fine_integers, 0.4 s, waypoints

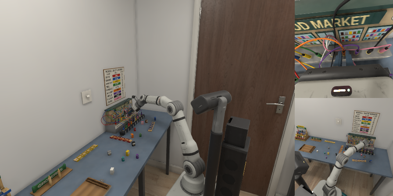R 758 -119 98, 70 19 -69, 26 -97 0, 11. Base. Camera -205 836 622, 59 -76 -27, -79 -61 -1
75769,-11930,9769,-27738,-3591,-11870,1071,0,0,0

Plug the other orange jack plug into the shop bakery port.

75814,-11930,8803,-27735,-3640,-11638,7,14,0,0
